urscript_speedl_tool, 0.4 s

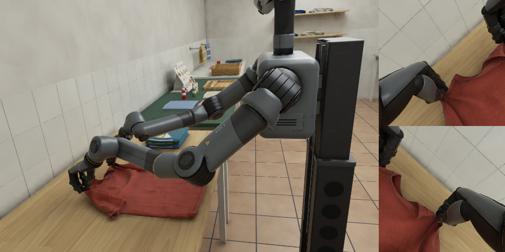R -384 530 1113, -14 99 1, -99 -14 9, 0, tips 17 40 125, 24 54 126, 6 49 124, -13 47 121. L -428 527 911, -12 99 4, 94 13 -33, 0, tips 14 -40 123, 23 -47 124, 6 -49 125, -13 -48 121. Base. Camera 586, -2 33 94, 100 7 0

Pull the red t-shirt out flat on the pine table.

speedl(in_tool([0.000, 0.006, 0.023, -0.01, 0.01, 0.03]), a=5) # right
rq_move(255) # right
set_thumb([0.000, 0.000, 0.000]) # right
set_index([0.000, 0.000, 0.000]) # right
set_middle([0.000, 0.000, 0.000]) # right
set_ring([0.000, 0.000, 0.000]) # right
speedl(in_tool([-0.001, -0.007, 0.024, 0.02, -0.01, -0.02]), a=5) # left
rq_move(255) # left
set_thumb([0.000, 0.000, 0.000]) # left
set_index([0.000, 0.000, 0.000]) # left
set_middle([0.000, 0.000, 0.000]) # left
set_ring([0.000, 0.000, 0.000]) # left
set_base([0.000, 0.000, 0.000])
